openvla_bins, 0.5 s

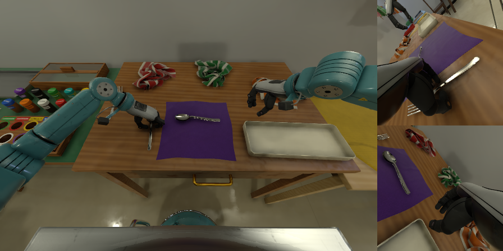R 235 -60 485, 0 57 82, -34 -77 54, 28, tips 15 25 124, 21 68 125, 4 68 125. L -149 10 569, 1 58 82, -100 5 -3, 13, tips 17 -27 106, 17 -67 108, 7 -44 74. Base. Head 0 55. Camera 1290, 0 -57 -82

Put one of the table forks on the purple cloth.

128 128 128 128 128 128 73 128 128 128 128 128 128 128 128 128 128 128 128 128 128 128 12 129 124 128 129 134 128 128 128 128 128 128 128 128 128
